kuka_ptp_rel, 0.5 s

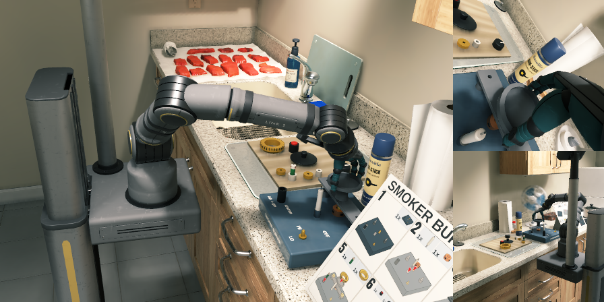R joints 85 44 70 85 -10 53 -53, 500 -217 1054, 3 2 -100, 89 45 4, 74, tips 12 -5 104, 20 82 105, 5 81 106. Torso joints 565. Base. Camera 7 -1032 1611, 21 86 -47, 97 -22 4

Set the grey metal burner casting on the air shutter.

PTP_REL {A1 -0.15, A2 1.39, A3 -1.26, A4 2.23, A5 -0.63, A6 -3.01, A7 -0.88}
GRIP(59.9)
SET_thumb({thumb_x 0.1, thumb_y -1.1, thumb_z -0.1})
SET_index({index_x -0.1, index_y -1.2, index_z -0.8})
